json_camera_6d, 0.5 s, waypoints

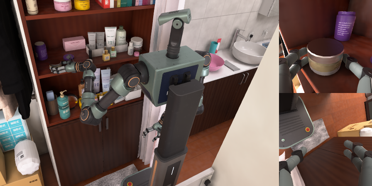R 76 353 1804, -62 76 21, -74 -48 -47, 84, tips 0 -51 145, 12 49 147, -12 50 147. L -531 -172 1462, -95 -6 29, 27 -56 78, 74, tips 0 45 146, 12 -46 146, -12 -44 147. Camera 2120, 8 -79 -61
{"right": {"position": [0.076, 0.353, 1.804], "rotation": [0.260, 0.444, -0.857, -0.742, -0.476, -0.472], "gripper": 0.084, "thumb": [0.000, -0.051, 0.145], "index": [0.012, 0.049, 0.147], "middle": [-0.012, 0.050, 0.147]}, "left": {"position": [-0.531, -0.172, 1.462], "rotation": [-0.121, -0.825, -0.552, 0.273, -0.562, 0.781], "gripper": 0.074, "thumb": [0.000, 0.045, 0.146], "index": [0.012, -0.046, 0.146], "middle": [-0.012, -0.044, 0.147]}}

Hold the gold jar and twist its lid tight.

{"right": {"position": [0.076, 0.353, 1.803], "rotation": [0.260, 0.444, -0.857, -0.742, -0.476, -0.472], "gripper": 0.085, "thumb": [0.000, -0.052, 0.145], "index": [0.012, 0.051, 0.147], "middle": [-0.012, 0.050, 0.147]}, "left": {"position": [-0.522, -0.188, 1.446], "rotation": [-0.133, -0.829, -0.543, 0.271, -0.557, 0.785], "gripper": 0.087, "thumb": [0.000, 0.052, 0.146], "index": [0.012, -0.051, 0.146], "middle": [-0.012, -0.056, 0.147]}}
